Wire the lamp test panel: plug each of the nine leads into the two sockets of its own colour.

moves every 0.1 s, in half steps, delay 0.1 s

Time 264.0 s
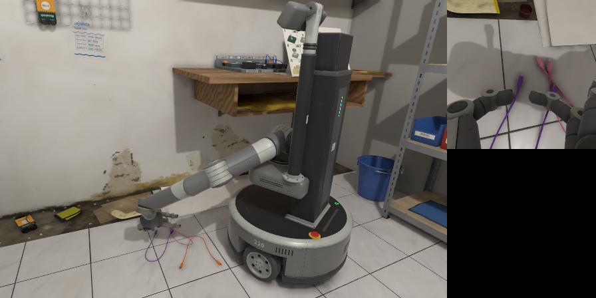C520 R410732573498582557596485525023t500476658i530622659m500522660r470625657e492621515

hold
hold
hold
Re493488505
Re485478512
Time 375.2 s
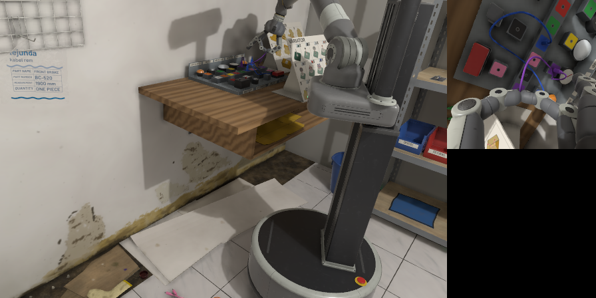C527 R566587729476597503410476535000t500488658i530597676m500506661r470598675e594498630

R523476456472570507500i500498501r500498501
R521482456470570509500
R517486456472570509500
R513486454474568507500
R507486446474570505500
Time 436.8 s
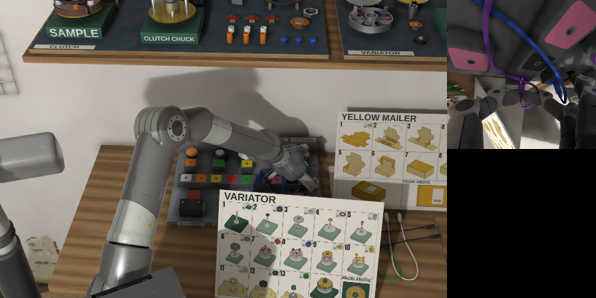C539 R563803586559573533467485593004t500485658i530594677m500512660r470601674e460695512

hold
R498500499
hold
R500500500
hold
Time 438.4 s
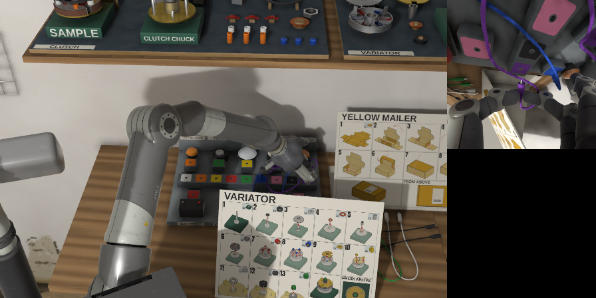C539 R561791586561575525478486597004t500485659i530594677m500512661r470605672e452691511

R433432516512544502500t500509494m500486492
R416452522507538501500t500510494m500485491
R404474520503526500500t500511493m500483490
R401490518498514499500t500512492m500481488
R401502518494506498500t500513492
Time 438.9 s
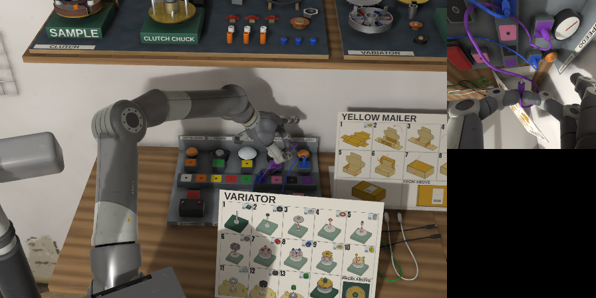C539 R540778590565575511508479597003t500485658i530594676m500512661r470606671e430693513

R401508518494502498500
R399510517496500499500
R400510512499500502500t500511493m500483490r500501499
R401512508502502504500t500508495i500499501m500488493
R404516505508502506500t500506496m500491495e442498479
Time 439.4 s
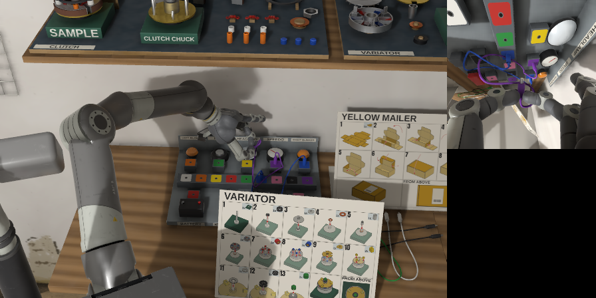C539 R512780594565575508509482598003t500485659i530594676m500512661r470605672e413695510

R403520502514502508500i500500501e442494474
R403524499517504508500e448490469
R404524498517504508500e452488467
R406524496515504510500t500507496m500490494e451492468
R405526493515506510500t500506496m500490495e451496468
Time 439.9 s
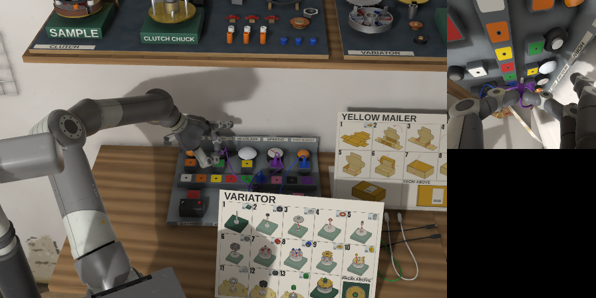C539 R484786594560578517513469594003t500485658i530594677m500512661r470603674e398693501

R406530489511506509500t500507495i500500499m500489493
R409532483505506507500t500508494m500487492
R411536477502504504500t500508495m500488493
R412538476499500504500t500507496m500490494
R416544474496496502500
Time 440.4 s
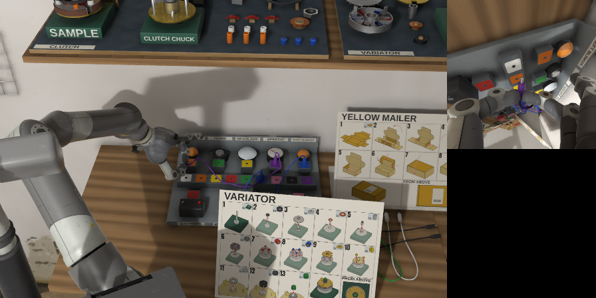C539 R459795589556580520520463591003t500485658i530594676m500512661r470603674e385694493

R428552475494492501500t500506496m500491495
R463562486493488502500
R499564494493488502500
R516554500494492501500t500507496m500489494
R513540500498496499500t500509495m500487492
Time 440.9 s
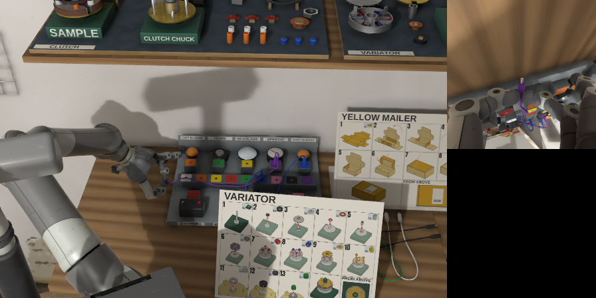C539 R447809584554581521513468594004t500485658i530594676m500512661r470603674e381699492

R506520499500498500500t500510494m500485491
Rt500506496i500499501m500490494
Rm500491495
hold
Rt500505497i500501500m500493496r500504498
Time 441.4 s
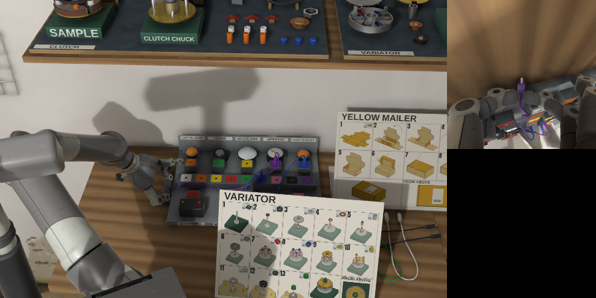C539 R449814584554582521511469594004t500485658i530594677m500512661r470603674e381701495

Rt500502499i500501500m500497499r500501499
R502500501t500499500m500501500r500499500
Rt500497500m500502500r500499501
Rt500496500i500499500m500504500
Rt500495500m500505500
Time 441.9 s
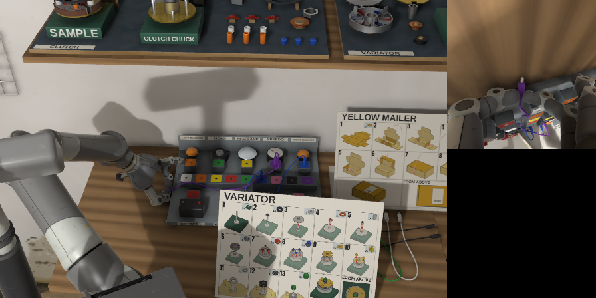C539 R449814585554582521511469594005t500484658i530595677m500513661r470603673e381701495

Rt500496500i500514492m500505500r500510493
Ri500519489r500511492
Ri500521488m500502499r500517488
Ri500518487
Ri500512491r500510492
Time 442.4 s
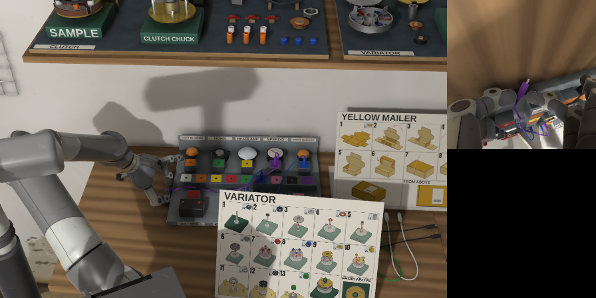C539 R449814585554582521511469594015t500480658i530611668m500518661r470613666e381701495

Ri500508493r500506495
Ri500505496
Rr500502498
hold
hold
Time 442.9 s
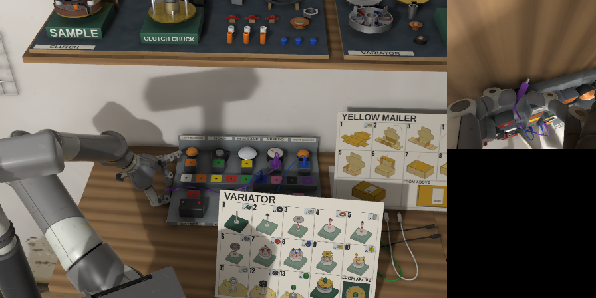C539 R449814585554582521511469594016t500479658i530624657m500519660r470624658e381701495

R500500500505500507500t500499499m500501500r500503497
R500500500510500513500
R501498498512502517500
R501500498512502520500t500499500m500501500
R500500500514502524500
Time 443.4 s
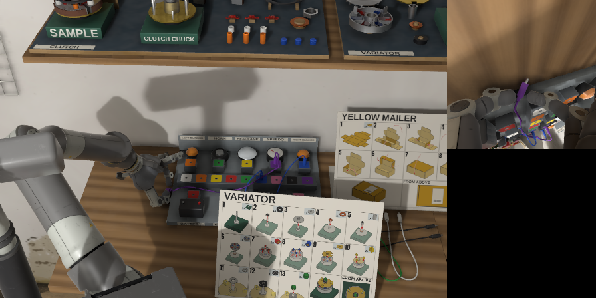C539 R449815585547584525514464592018t500478658i530625657m500519660r470622659e385696495

R500500500517502527500
R501498498517502527500
R501500498517504527500
R500502500517504527500
R499502502516502525500
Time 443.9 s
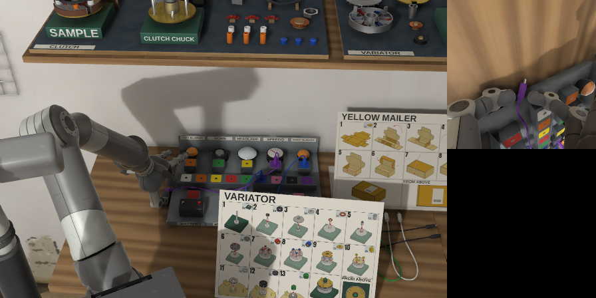C539 R449814585527589538526456586018t500478657i530625657m500520660r470622659e405682495

R499504502515502523500
R499504502513502518500
R500504500512500517500t500498501
R499506502512500517500t500498502
R499506502512502517500
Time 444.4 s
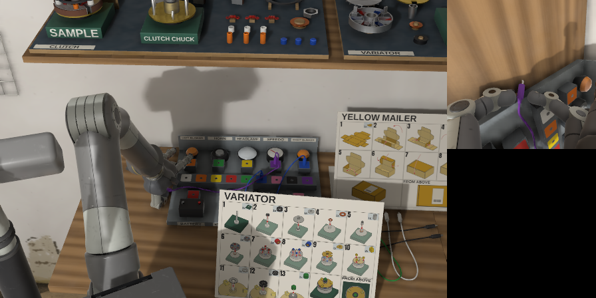C539 R448814585511587548537451579018t500479657i530625657m500520660r470622659e430674495

R497506500512502517500t500497502
R497508500510502516500
R497508500510502516500
R496506502508500512500
Rt500496502
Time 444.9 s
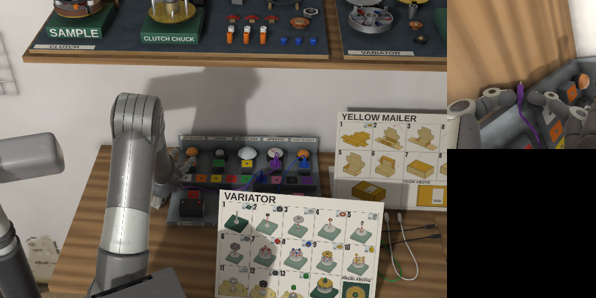C539 R448814585499583556546450574018t500479657i530625657m500520660r470622659e453673493

hold
hold
R499510502499500502500
R499514502
R499514502497500500500
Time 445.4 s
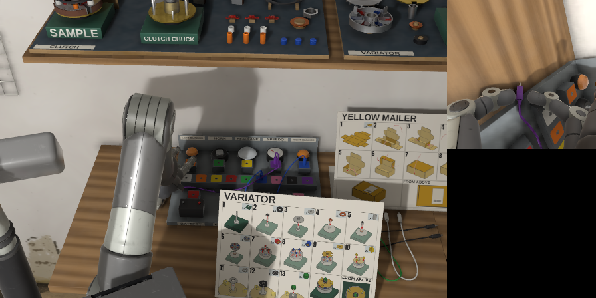C539 R448813586496582557547451574019t500478658i530625657m500520660r470622659e457674493

R499516502
hold
hold
Rt500503501m500496500r500503497
Rt500505500m500495500
